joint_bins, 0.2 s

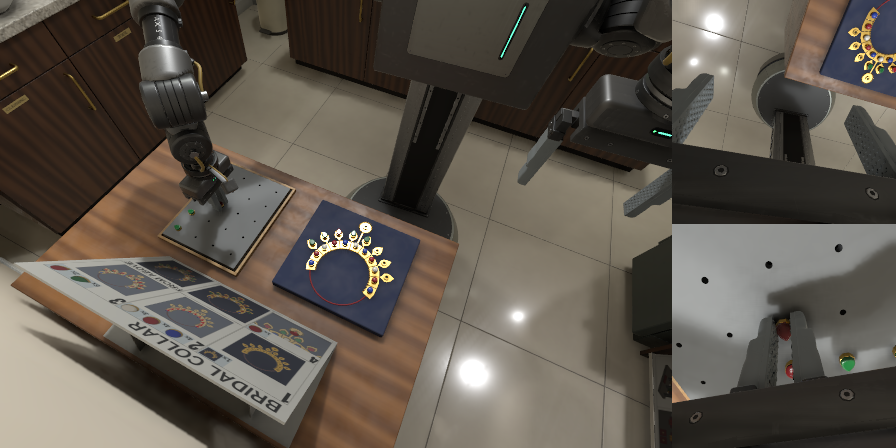R joints 101 49 -126 97 -62 4 -130, 507 -412 33, 0 0 -100, 100 -7 0, 12. L joints 142 18 -122 97 -72 46 163, 500 180 382, 0 0 -100, 0 -100 0, 110. Torso joints 688. Base. Camera 826 -6 679, -49 -17 -85, -37 93 3

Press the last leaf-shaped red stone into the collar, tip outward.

135 129 132 135 119 131 144 1 128 128 128 128 128 128 128 255 128 128 128 128
